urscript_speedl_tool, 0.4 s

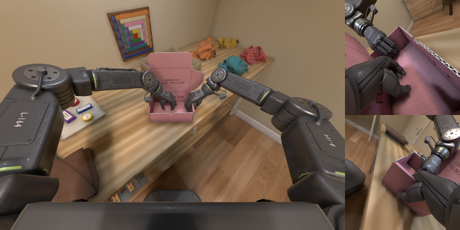R 109 469 400, -8 99 -12, -98 -10 -16, 5, tips 12 39 104, 18 57 105, 3 56 104, -11 54 102, -24 75 92. L -24 475 414, -5 100 0, -100 -5 -8, 27, tips 12 -20 104, 18 -59 105, 3 -59 105, -10 -59 102, -23 -61 91. Base. Head 0 52. Camera 1292, 0 79 61, 100 0 0

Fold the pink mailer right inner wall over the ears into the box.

speedl(in_tool([0.001, -0.003, 0.000, 0.00, 0.00, 0.00]), a=5) # right
rq_move(255) # right
set_thumb([0.000, 0.000, 0.000]) # right
set_index([0.000, 0.000, 0.000]) # right
set_middle([0.000, 0.000, 0.000]) # right
set_ring([0.000, 0.000, 0.000]) # right
set_little([0.000, 0.000, 0.000]) # right
speedl(in_tool([0.001, -0.004, -0.001, 0.00, 0.00, 0.00]), a=5) # left
rq_move(170) # left
set_thumb([0.000, 0.000, 0.000]) # left
set_index([0.000, 0.000, 0.000]) # left
set_middle([0.000, 0.000, 0.000]) # left
set_ring([0.000, 0.000, 0.000]) # left
set_little([0.000, 0.000, 0.000]) # left
set_base([0.000, -0.001, 0.001])
set_head([0.00, 0.00])
